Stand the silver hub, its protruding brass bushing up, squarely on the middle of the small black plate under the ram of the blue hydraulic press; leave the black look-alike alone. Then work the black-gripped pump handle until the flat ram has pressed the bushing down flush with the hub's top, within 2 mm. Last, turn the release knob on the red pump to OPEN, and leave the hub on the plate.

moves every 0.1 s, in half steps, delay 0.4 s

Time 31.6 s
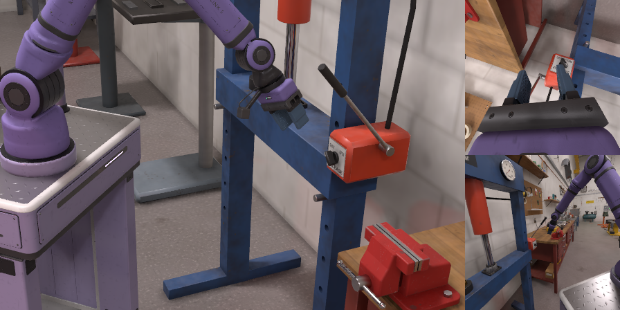C527 R538683641555583495444542571047e436569645

R537560544519476439500
R546548545519478437500
R549538541515480442500
R555530542511484454500
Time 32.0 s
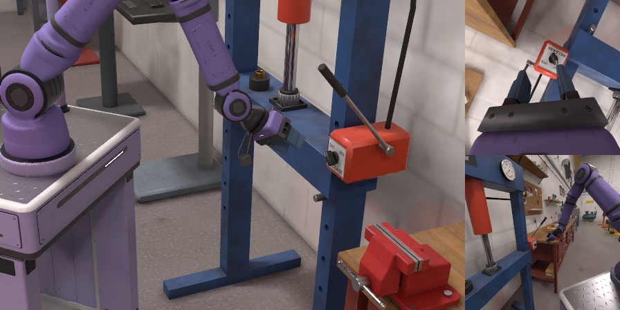C527 R540700649581556516448557564047e451580645

R561524539506488469500
R560514533502494484500
R553504526
R543500519
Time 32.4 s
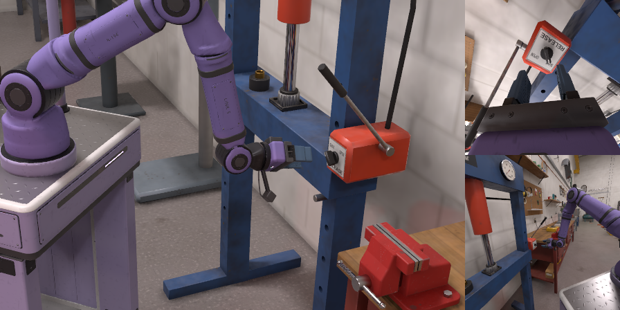C527 R549712658592514536465568564047e472605635

R532498512
R519500508
R507498505
hold
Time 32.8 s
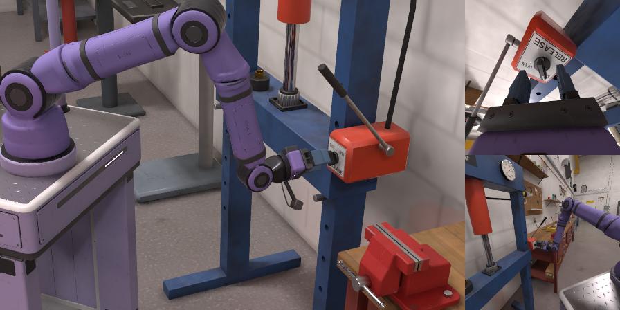C527 R562716666591500541471571564047e480619637

hold
hold
hold
hold
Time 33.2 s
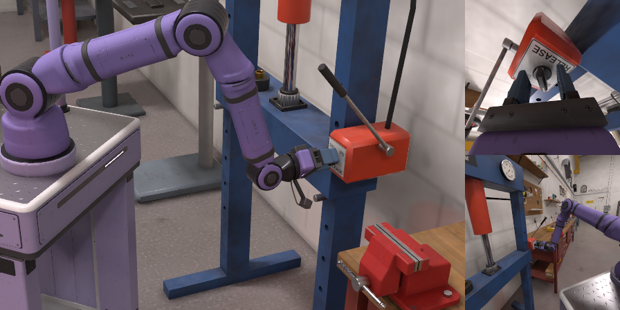C527 R567716668591500541471571564047e481621638

R498498498
hold
R498496498
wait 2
R498498500500500500460
R496498500500500500460
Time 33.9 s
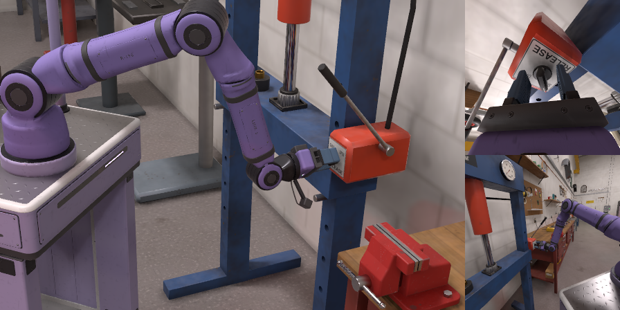C527 R567716667591500541471571564047e481620638

R494498501500500500460
R496498500500500500476
R498496498504500502500
R498496498521500510500
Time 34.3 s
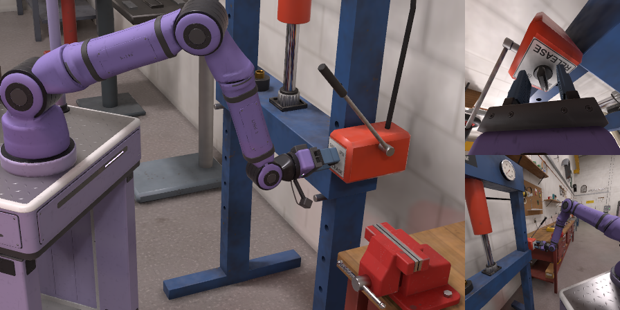C527 R567716667591500541471571564046e481620638

R498496498544500519500
R498494498568500530500
R498494498587500538500
R498494498595500541500
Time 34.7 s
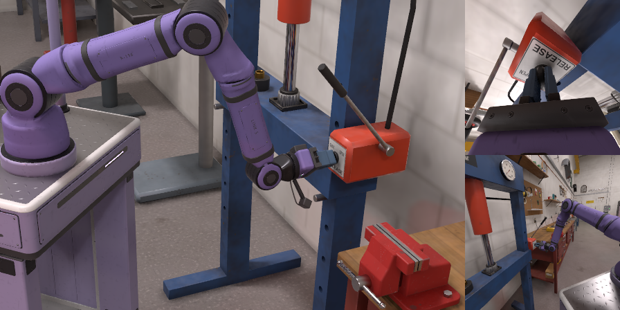C527 R566716667591500541471570565012e480620638

R498492498600500543500
R498492498597500541500
R498490498593500540500
R498490498578500531500
